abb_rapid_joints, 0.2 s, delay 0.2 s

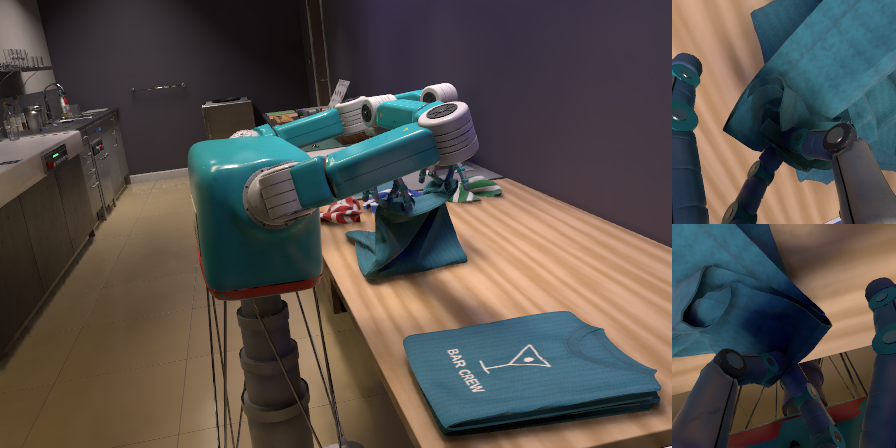R joints 101 43 -65 121 -72 92 79, 317 -74 986, -1 1 -100, -93 -37 1, 0, tips 0 -7 121, 75 0 122, 0 6 120, -75 0 122. L joints 103 22 -69 66 -82 98 -92, 503 5 987, 0 0 -100, -93 -37 0, 1, tips 0 8 120, 76 0 122, 0 -7 120, -76 0 122. Torso joints 360. Base. Camera -145 -1369 1357, 24 93 -29, 95 -28 -11
T_ROB_R: MoveAbsJ [100.6,43.3,-65.5,121.0,-71.6,92.1,78.8], vmax, fine, tool0;
T_ROB_R: g_MoveTo 0.0;
T_ROB_R: Set_thumb [0.0,-6.8,120.8];
T_ROB_R: Set_index [75.4,0.0,121.7];
T_ROB_R: Set_middle [0.0,5.5,120.1];
T_ROB_R: Set_ring [-75.0,0.0,122.2];
T_ROB_L: MoveAbsJ [103.0,22.1,-69.3,66.1,-82.0,98.3,-92.1], vmax, fine, tool0;
T_ROB_L: g_MoveTo 1.0;
T_ROB_L: Set_thumb [0.0,7.6,120.3];
T_ROB_L: Set_index [75.8,0.0,121.9];
T_ROB_L: Set_middle [0.0,-6.8,120.4];
T_ROB_L: Set_ring [-75.6,0.0,121.5];
Set_torso [359.7];
Set_base [0.0,0.0,0.0];

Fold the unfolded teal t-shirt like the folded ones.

T_ROB_R: MoveAbsJ [100.7,43.3,-65.5,121.1,-71.6,92.1,79.0], vmax, fine, tool0;
T_ROB_R: Set_thumb [0.0,16.9,101.1];
T_ROB_R: Set_index [75.5,0.0,121.6];
T_ROB_R: Set_middle [0.0,-25.7,89.6];
T_ROB_R: Set_ring [-74.9,0.0,122.2];
T_ROB_L: MoveAbsJ [103.1,22.1,-69.3,66.1,-82.0,98.3,-92.0], vmax, fine, tool0;
T_ROB_L: g_MoveTo 0.0;
T_ROB_L: Set_thumb [0.0,-14.8,101.8];
T_ROB_L: Set_index [75.5,0.0,122.0];
T_ROB_L: Set_middle [0.0,24.8,89.8];
Set_base [-5.4,-4.4,4.5];
